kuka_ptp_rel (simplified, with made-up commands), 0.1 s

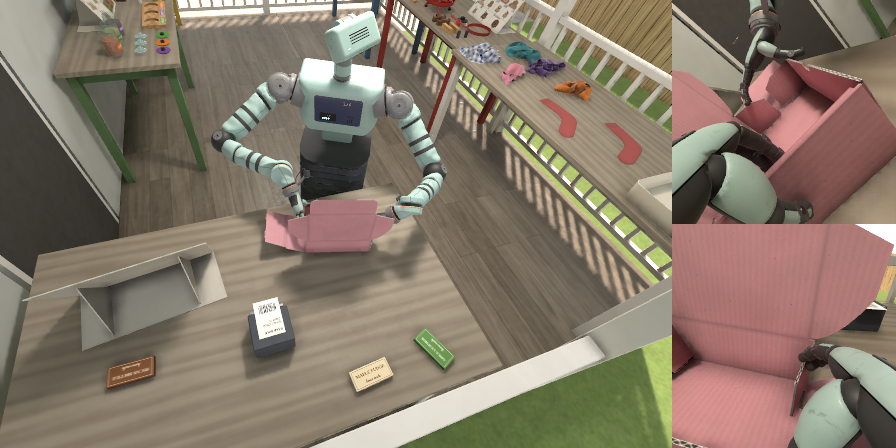R joints 53 51 -56 117 46 -53 106, 498 -37 862, 0 64 -76, 100 5 4, 81, tips 12 -31 89, 18 110 90, 3 111 91. L joints 39 45 -19 95 113 -88 -22, 507 177 848, 3 -17 -98, -22 96 -18, 31, tips 13 -22 105, 17 -65 106, 3 -66 105. Torso joints 205. Base. Camera 1263 75 1839, -61 -2 -79, -12 99 7

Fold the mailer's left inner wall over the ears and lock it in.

L: PTP_REL {A1 0.48, A2 0.05, A3 -0.80, A4 -0.42, A5 -0.39, A6 -0.52, A7 0.25}
L: GRIP(27.0)
L: SET_thumb({thumb_x 0.0, thumb_y -1.2, thumb_z 0.0})
